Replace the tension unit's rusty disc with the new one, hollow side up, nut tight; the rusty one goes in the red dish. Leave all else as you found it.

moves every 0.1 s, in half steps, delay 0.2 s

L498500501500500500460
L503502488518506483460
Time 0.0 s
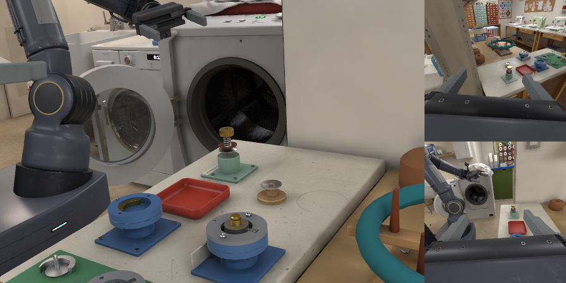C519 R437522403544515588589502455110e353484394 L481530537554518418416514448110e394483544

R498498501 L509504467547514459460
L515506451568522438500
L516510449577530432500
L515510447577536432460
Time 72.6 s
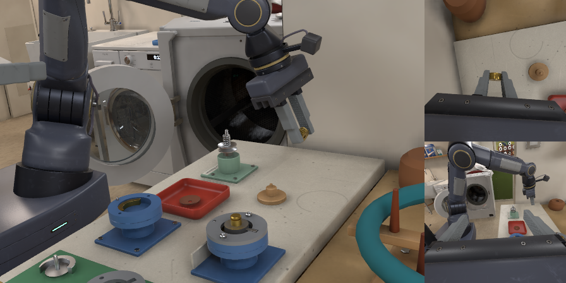C519 R437522402544515589589503455110e353484394 L537575458538592488434518427022e443489474

L514546492457492482500
L506542495468494488500
L500536500e545510556
L496526502e524510520
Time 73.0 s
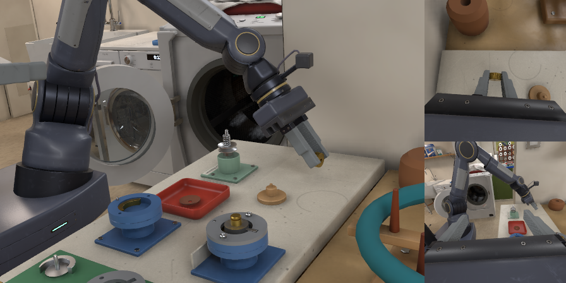C519 R437522403544515588589503455110e353484394 L541585455551577463441501420022e455487495

L496512500e511506504
Le504502498
hold
hold
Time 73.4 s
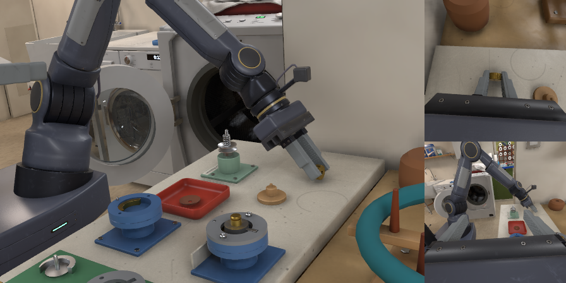C519 R437522403544515588589503455110e353484394 L541588455552577462441500420022e458488498

L498500501500500500522
hold
hold
hold
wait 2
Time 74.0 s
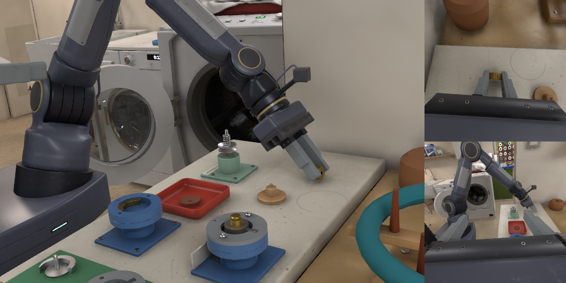C519 R437522403544515588589503455110e353484394 L541589455551577462441500420029e458488498

hold
hold
L498496501502500504500
L500492500507500510500
L501486497515502519500
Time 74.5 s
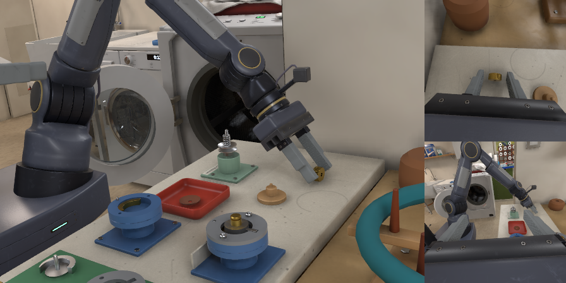C519 R437522403544515588589503455110e353484394 L541588455551577462441500420044e457488496

L503482497523502531500
L505484498528500538500
L509488496532498540500
L508496494532498540500
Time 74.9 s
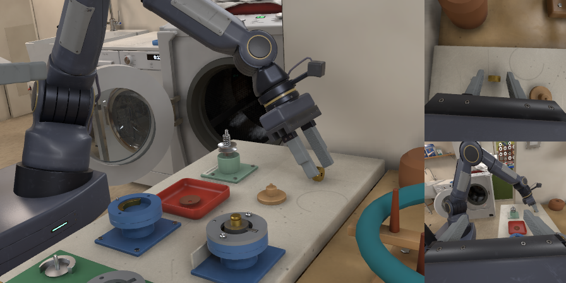C519 R437522402544515588589503455110e353484394 L542585454536589473440500420044e454494476

L508502494528500538500
L509506496520500530500
L507506497514500522500
L503504497508500514500
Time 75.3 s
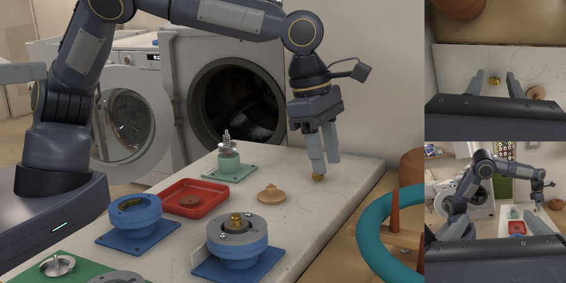C519 R437522402544515588589503455110e353484394 L544585453509599494440501420044e465509467

hold
hold
hold
hold
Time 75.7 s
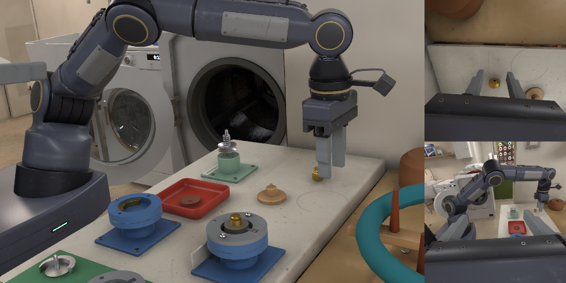C519 R437522403544515588589503455110e353484394 L545586452500600500441500420044e469513467

hold
L498498501
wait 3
L498498501500500500460
L498498501500500500460
L498500501500500500460
hold
L499498503500500500460
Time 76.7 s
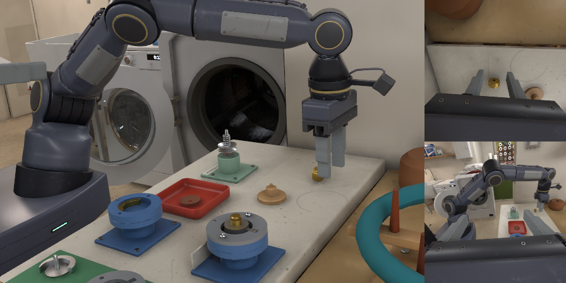C519 R437522403544515588589503455110e353484394 L545586452500600500441500420044e469513467

hold
hold
hold
L495500504
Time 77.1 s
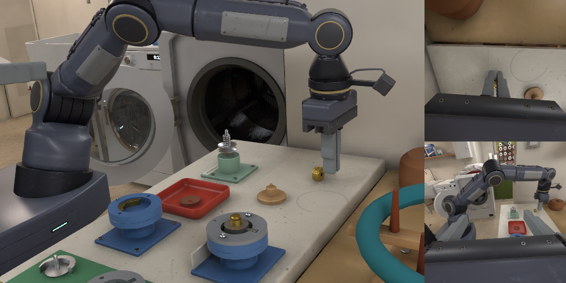C519 R437522403544515588589503455110e353484394 L545586452500600500441500420000e469513467

L488500508
L485498511
L485498511
L487498510
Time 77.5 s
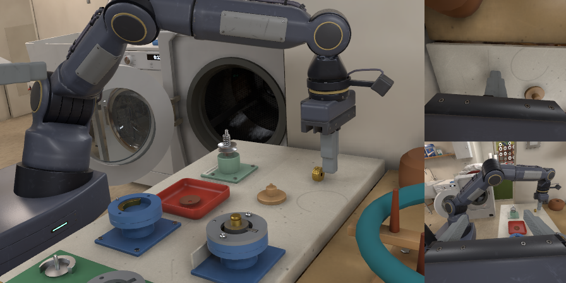C519 R437522403544515589589503455110e353484394 L543586453500600500441500420000e467511467

L489498509
L488496508500506500500
L488492508500518500500
L483492512500526500500
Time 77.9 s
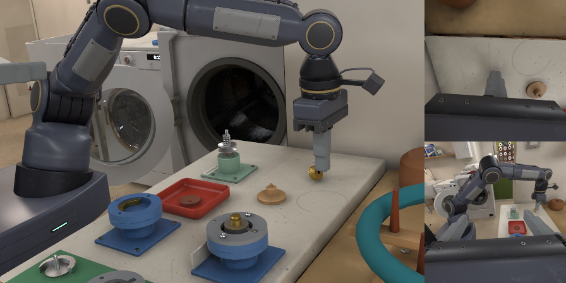C519 R437522403544515589589503455110e353484394 L541586455500600500440500420000e465509467

L474494521500532500500
L475498518500528500500
L487498510
L497498503500504500500
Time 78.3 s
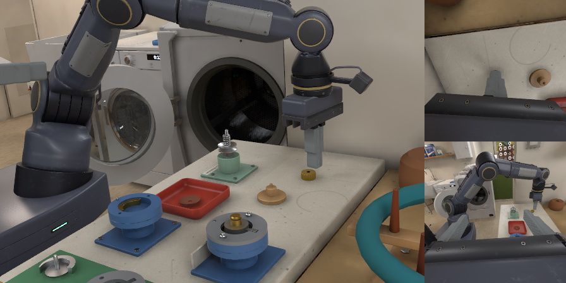C519 R437522403544515589589503455110e353484394 L537585458500600500425500434000e462504470

hold
L498498501
L496500502500500500540
hold
